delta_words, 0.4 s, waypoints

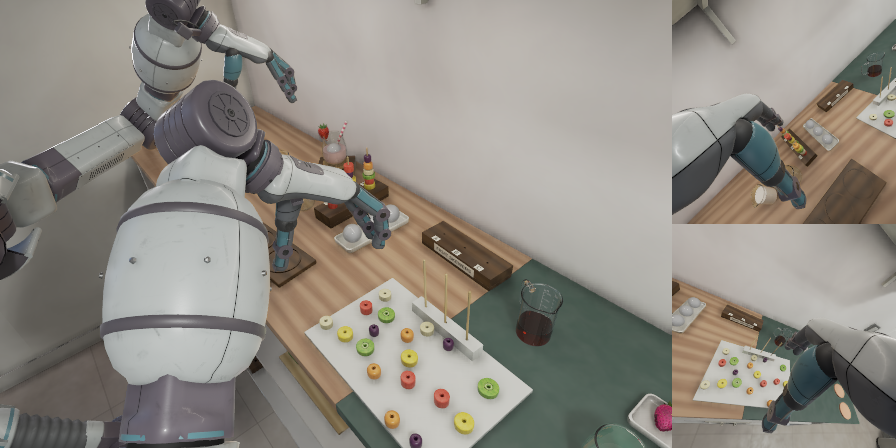R -56 411 495, 0 100 0, 95 0 32, 119, tips 21 -14 152, 30 130 154, 6 130 155. L -209 357 951, 0 100 0, -95 0 -32, 119, tips 21 14 152, 30 -130 154, 6 -130 154. Base. Camera 756, -7 60 80, 99 11 0

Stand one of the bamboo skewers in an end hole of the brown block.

R right 2 down 1 near 2 tipaway 0 L right 3 down 1 near 2 tipaway 0 B495508500
